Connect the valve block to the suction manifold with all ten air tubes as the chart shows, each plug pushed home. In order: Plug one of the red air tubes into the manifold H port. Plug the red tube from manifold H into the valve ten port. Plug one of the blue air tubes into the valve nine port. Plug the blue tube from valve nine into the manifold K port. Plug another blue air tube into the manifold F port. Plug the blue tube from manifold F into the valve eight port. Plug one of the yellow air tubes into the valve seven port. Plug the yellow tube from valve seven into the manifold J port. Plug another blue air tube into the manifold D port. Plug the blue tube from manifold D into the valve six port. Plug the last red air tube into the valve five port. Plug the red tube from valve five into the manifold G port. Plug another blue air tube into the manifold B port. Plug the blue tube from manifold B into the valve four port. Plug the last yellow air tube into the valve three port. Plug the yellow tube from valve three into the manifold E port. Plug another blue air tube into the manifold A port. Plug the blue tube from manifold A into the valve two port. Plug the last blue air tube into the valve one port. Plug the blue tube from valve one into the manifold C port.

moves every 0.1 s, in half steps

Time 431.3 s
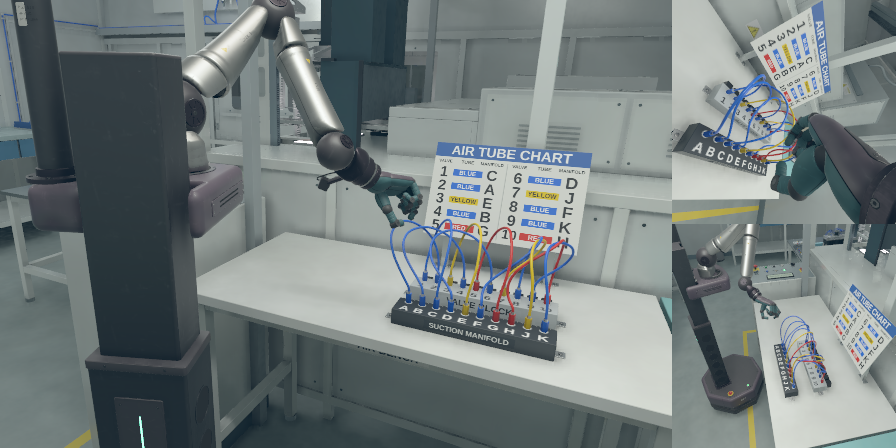C517 R541575498550583474563486576014t517527607i517568608m507544574r490541566l478539559e464467530

hold
hold
R490494505t499489502i498511501
R478486513501498501500t498485508i498515508
R454478528503494500500t497486508i498513508
R430476543506490500500i499507505
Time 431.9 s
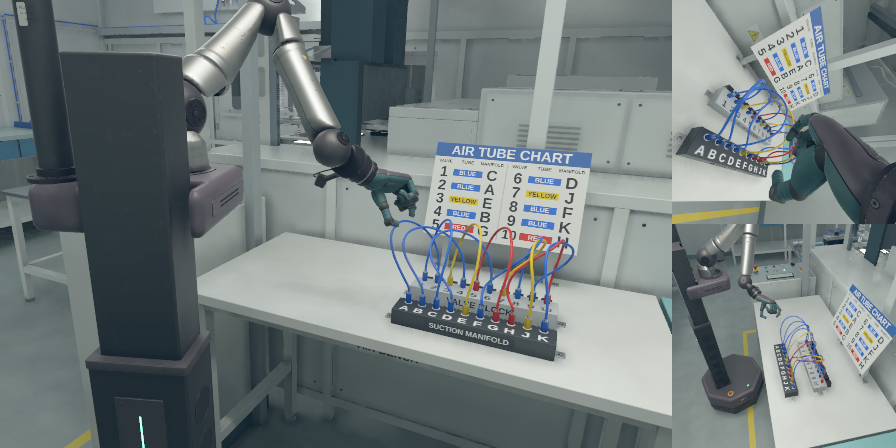C517 R539574500550583475563485576032t516515612i515580613m507544574r490541566l478539559e460464530

R404486560510486498500t500496502
R391496572513482501500e427484519
R394510575514480502500e438500525
R406518569513480501500e453512526
R431520551510484501500e470516522
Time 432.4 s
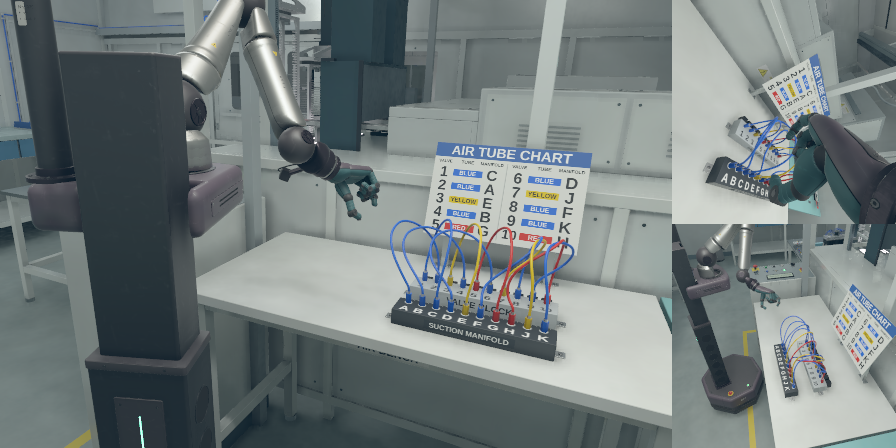C517 R517573516552584489553478582039t515509615i515584616m507544574r490541566l478539559e446461534

R454516534508488499500
R477508517
hold
R497500500
hold
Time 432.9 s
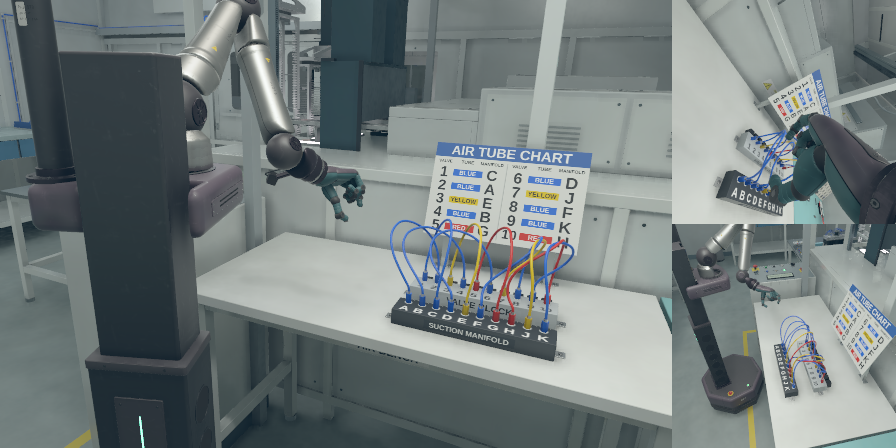C517 R511575521553585494548475584039t515509615i515584616m507544574r490541566l478539559e444463536

hold
hold
hold
hold
hold
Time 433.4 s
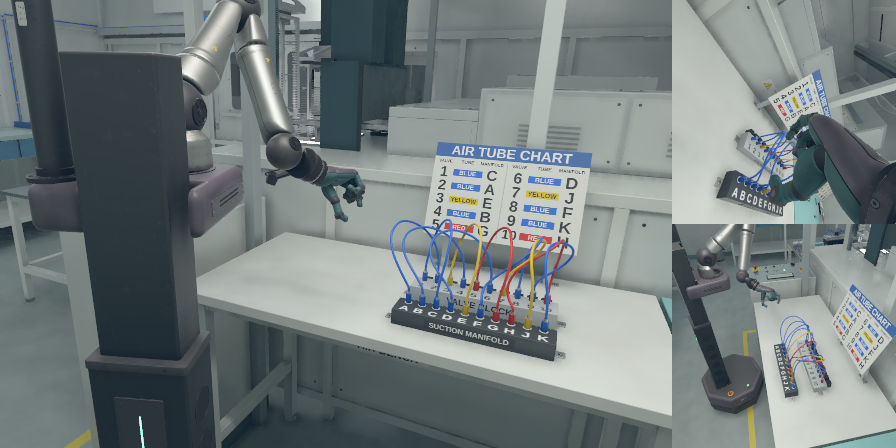C517 R511575521553585495548475584039t515509615i515584616m507544574r490541566l478539559e444463536

hold
hold
hold
hold
hold
